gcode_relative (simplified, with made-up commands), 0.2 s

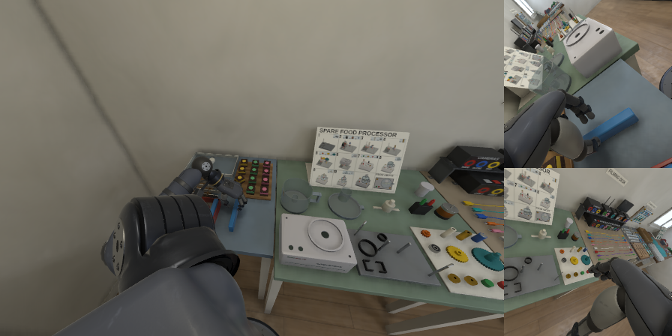R 542 -155 352, 0 0 -100, 100 0 0, 96, tips 15 -12 123, 21 106 124, 4 106 125, -13 107 122, -28 104 102. L 286 456 73, 0 0 -100, -72 69 0, 30, tips 15 -24 124, 24 -69 125, 7 -69 125, -10 -40 66, -22 -39 59. Base. Head 54 41. Camera 99 68 660, 44 61 -66, 81 -59 0

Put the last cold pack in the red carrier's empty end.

T2 G91 G1 X0.3 Y0.0 Z-6.4 A0.0 B0.0 C0.0 S30.1
